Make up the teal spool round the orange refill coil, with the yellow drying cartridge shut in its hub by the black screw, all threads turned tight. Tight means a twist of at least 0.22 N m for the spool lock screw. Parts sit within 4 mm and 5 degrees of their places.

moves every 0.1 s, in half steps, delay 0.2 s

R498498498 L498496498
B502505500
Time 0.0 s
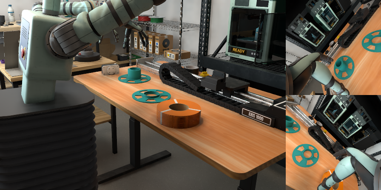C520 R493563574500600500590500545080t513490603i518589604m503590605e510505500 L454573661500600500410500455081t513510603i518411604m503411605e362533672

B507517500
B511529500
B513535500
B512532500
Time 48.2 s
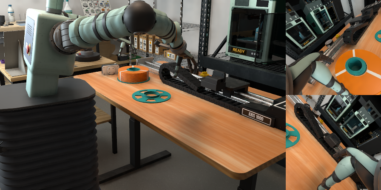C520 R544587548499600500580501560080t513489603i517587605m503590605e498523467 L477601702505597475403499477081t513511603i518415605m503410605e382546695

L457458418519496505500
L459460422517496505500
L464464429515498505500
L473472447511498504500
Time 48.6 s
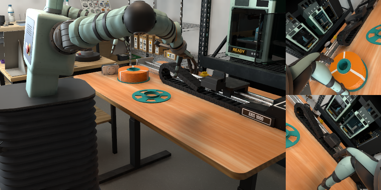C520 R544587548499600500580501560080t513489603i517587605m503590605e498523467 L467592684503600491404500473081t513511603i518415605m503410605e372533693

L481478466508498501500
L489488482
hold
L498498500500500502500
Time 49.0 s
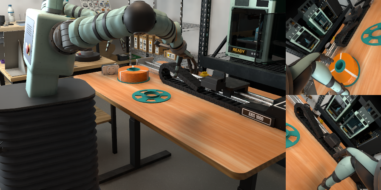C520 R544587548499600500580501560080t513489603i517587605m503590605e498523467 L462587674501600500404501472081t513511603i518415605m503410605e370528691

hold
hold
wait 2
B500500497
B500499487
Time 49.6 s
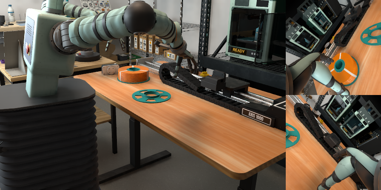C520 R544587548499600500580501560080t513489603i517587605m503590605e498523467 L462587674500600499404500472081t513511603i518415605m503410605e370528691

B500497474
B501494461
B501493449
B500492440
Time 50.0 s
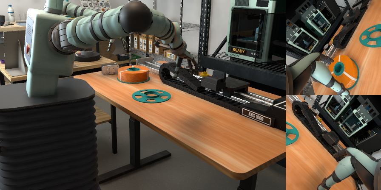C520 R544587541499600499582501557080t513489603i517587605m503590605e494523463 L467587671500600499403500476081t513511603i518415605m503410605e376528691

B500491433
B500491429
B500491428
B500490429
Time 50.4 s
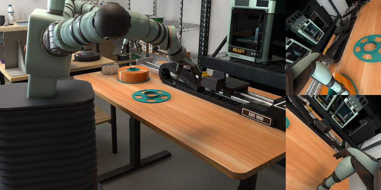C520 R540587511499600500591501541080t513489603i517587605m503590605e477523443 L488587653500600499400500494081t513511603i518415605m503410605e402528689

B501491434
B501492441
B500493450
B500495462
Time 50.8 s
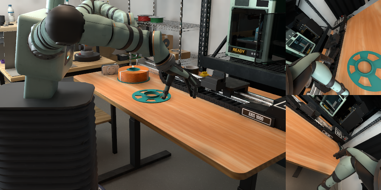C520 R529587477499600500598501520080t513489603i517587605m503590605e453523425 L508587627500600500401500515081t513511603i518415605m503410605e432528681

R496496501500498500500 B500497475
B500498488
R499496504 B501500492
L500498502 B503502484
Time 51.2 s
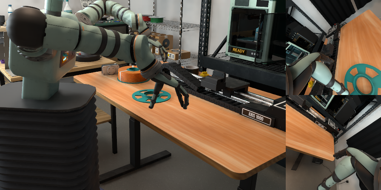C520 R519587459499600500600501509080t513489603i517587605m503590605e437523417 L517587610500600500404500527081t513511603i518415605m503410605e448528674

B506503471
B509504459
B511505449
B513506440
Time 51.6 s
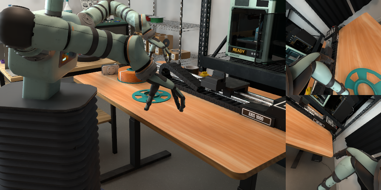C520 R515587454499600500600501503080t513489603i517587605m503590605e431523415 L522587604500600499405500533081t513511603i518415605m503410605e457528671

B514506433
B515506429
B515507427
B515507428
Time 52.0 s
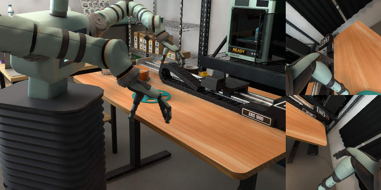C520 R503587436499600500599501485080t513489603i517587605m503590605e413523413 L536587583500600499413500549081t513511603i518415605m503410605e484528660

B514506432
B512505439
B511505448
B509504459
